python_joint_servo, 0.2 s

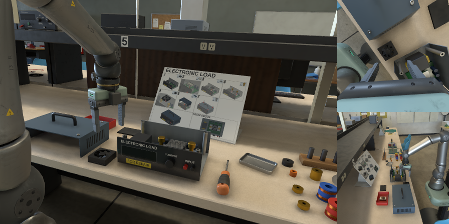R joints 4 -4 5 124 0 60 -64, 384 7 124, 0 0 -100, 90 -43 0, 80. Torso joints 442. Base. Camera -194 -362 388, 91 28 -30, 31 -95 6
arm.servo_j([0.068, -0.066, 0.087, 2.159, 0.002, 1.045, -1.113])
arm.gripper.move(0.080)
torso.move(0.442)
base.move(0.000, 0.000, 0.000)

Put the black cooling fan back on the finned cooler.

arm.servo_j([0.025, -0.070, 0.098, 2.191, 0.006, 1.025, -1.418])
